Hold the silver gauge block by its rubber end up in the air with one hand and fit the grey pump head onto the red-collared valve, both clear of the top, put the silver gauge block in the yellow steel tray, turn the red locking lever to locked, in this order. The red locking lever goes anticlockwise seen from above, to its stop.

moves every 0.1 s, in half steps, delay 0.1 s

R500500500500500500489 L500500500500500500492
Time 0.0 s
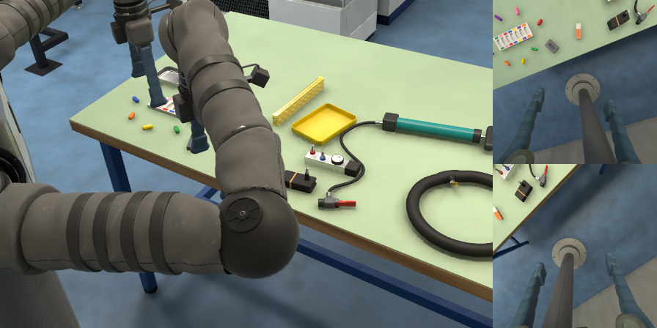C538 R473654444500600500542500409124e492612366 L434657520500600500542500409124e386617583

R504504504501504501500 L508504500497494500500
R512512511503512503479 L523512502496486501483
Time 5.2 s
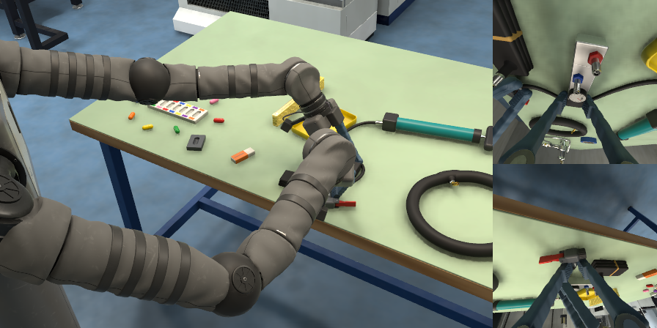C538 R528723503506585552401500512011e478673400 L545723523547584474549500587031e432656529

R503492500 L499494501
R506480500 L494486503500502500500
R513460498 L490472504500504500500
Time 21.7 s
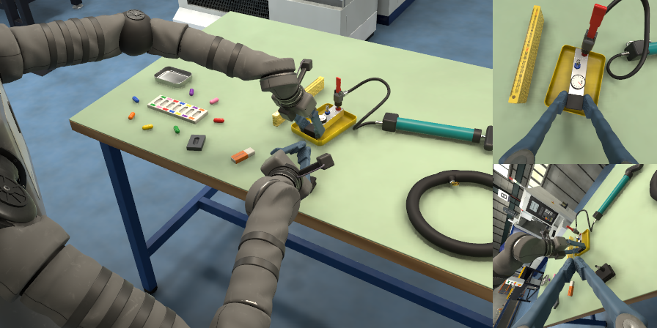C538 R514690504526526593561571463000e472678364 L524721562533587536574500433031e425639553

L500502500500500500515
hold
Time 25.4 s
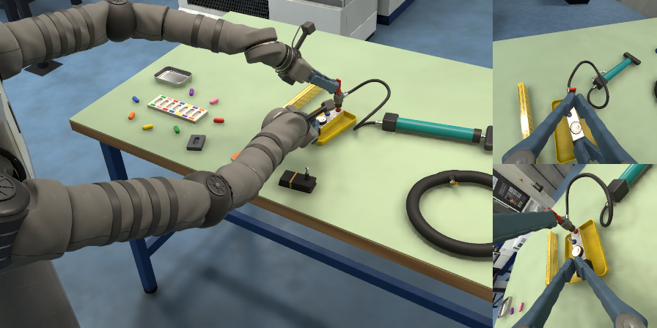C538 R524715564530551581559556443000e467664439 L539698577569567529538502407000e414635565

L510498510
L516496512
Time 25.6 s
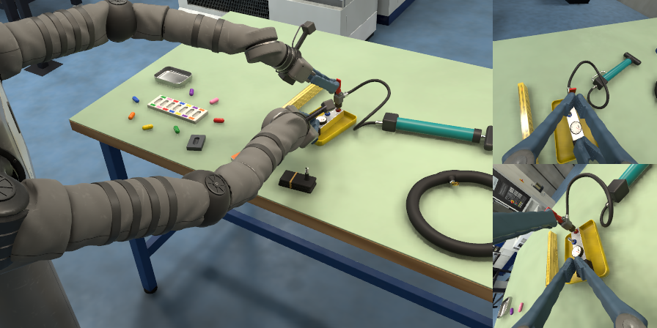C538 R524715564530551581559557443000e466664440 L539698577568567529538502407000e414635565

L519496515
L522496518
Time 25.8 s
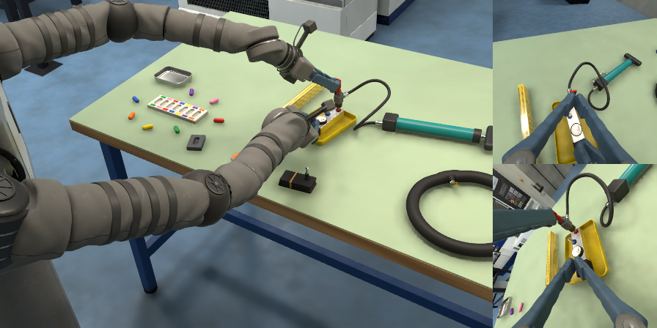C538 R524715564530551581559557443000e466664440 L540698578568567529538502408000e415635564

L524496521
L524498524
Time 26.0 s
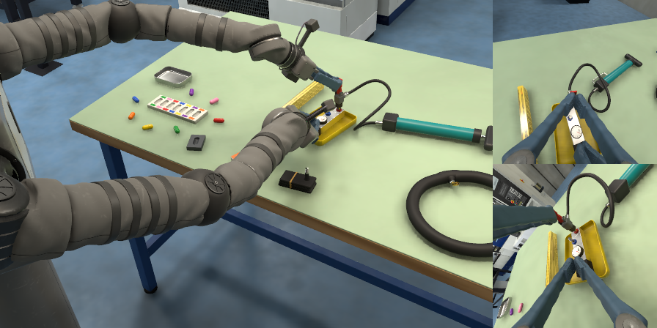C538 R524715565530551581559556443000e466664440 L542698579568567529538501407000e416635563

L524500521
L524504521
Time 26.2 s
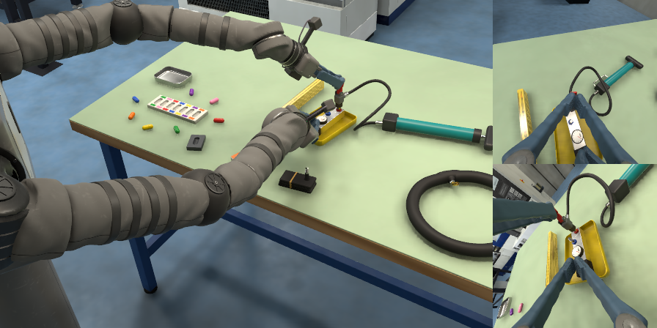C538 R524715565530551581559556443000e466664440 L544697581568567529538501407000e418636561

L523506519
L523510519
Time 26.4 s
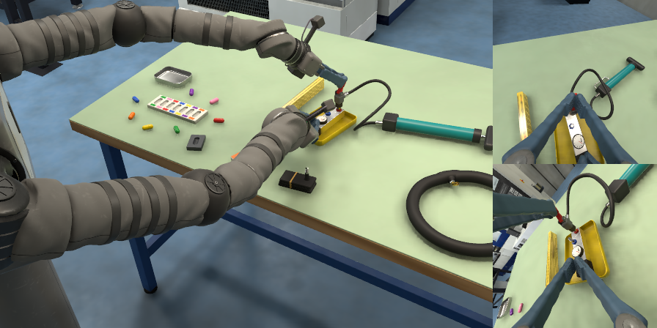C538 R524715565530551581559556443000e466664440 L546698582568567529538501407000e420636559

L520512519
L519516518
